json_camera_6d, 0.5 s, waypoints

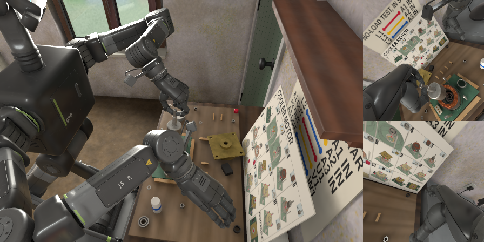R 65 214 606, 3 71 70, 88 31 -36, 96, tips 15 -19 119, 21 113 120, 4 113 121, -12 113 118, -27 105 101. L -18 -20 764, 3 71 70, -92 -26 30, 0, tips 18 -35 107, 18 -56 109, 6 -45 63, -10 -43 56, -22 -42 51. Base. Camera 744, -3 -71 -70
{"right": {"position": [0.065, 0.214, 0.606], "rotation": [0.474, -0.629, 0.616, 0.880, 0.312, -0.358], "gripper": 0.096, "thumb": [0.015, -0.019, 0.119], "index": [0.021, 0.113, 0.120], "middle": [0.004, 0.113, 0.121], "ring": [-0.012, 0.113, 0.118], "little": [-0.027, 0.105, 0.101]}, "left": {"position": [-0.018, -0.020, 0.764], "rotation": [-0.399, 0.652, -0.645, -0.917, -0.260, 0.304], "gripper": 0.000, "thumb": [0.018, -0.035, 0.107], "index": [0.018, -0.056, 0.109], "middle": [0.006, -0.045, 0.063], "ring": [-0.010, -0.043, 0.056], "little": [-0.022, -0.042, 0.051]}, "base": [0.000, 0.000, 0.000]}

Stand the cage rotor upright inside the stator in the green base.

{"right": {"position": [0.065, 0.214, 0.606], "rotation": [0.474, -0.629, 0.616, 0.880, 0.312, -0.358], "gripper": 0.096, "thumb": [0.015, -0.019, 0.119], "index": [0.021, 0.113, 0.120], "middle": [0.004, 0.113, 0.122], "ring": [-0.013, 0.113, 0.118], "little": [-0.028, 0.109, 0.099]}, "left": {"position": [-0.032, 0.013, 0.784], "rotation": [-0.391, 0.654, -0.647, -0.920, -0.257, 0.297], "gripper": 0.000, "thumb": [0.021, -0.059, 0.091], "index": [0.025, -0.033, 0.090], "middle": [0.006, -0.044, 0.063], "ring": [-0.010, -0.043, 0.056], "little": [-0.022, -0.042, 0.051]}, "base": [0.000, 0.000, 0.000]}
